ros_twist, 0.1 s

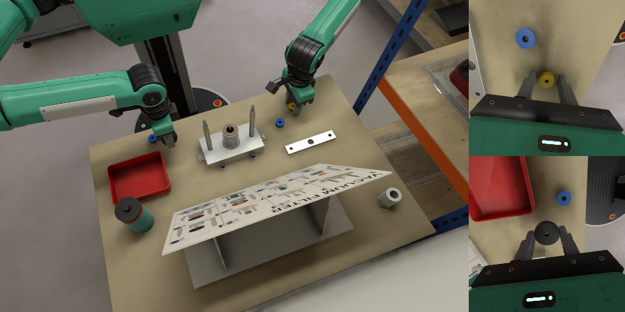R 431 -53 61, 1 -1 -100, -100 -1 0, 45. L 434 328 16, 0 0 -100, -100 0 0, 40. Base. Camera 888 -3 745, -44 13 -89, 34 94 -3

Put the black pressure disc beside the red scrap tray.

right_twist: {linear: {x: 0.001, y: -0.003, z: -0.102}, angular: {x: 0.00, y: 0.00, z: 0.00}}
right_gripper: {position: 0.035}
left_twist: {linear: {x: 0.000, y: 0.000, z: 0.000}, angular: {x: 0.00, y: 0.00, z: 0.00}}
left_gripper: {position: 0.040}
cmd_vel: {linear: {x: 0.000, y: 0.000}, angular: {z: 0.00}}
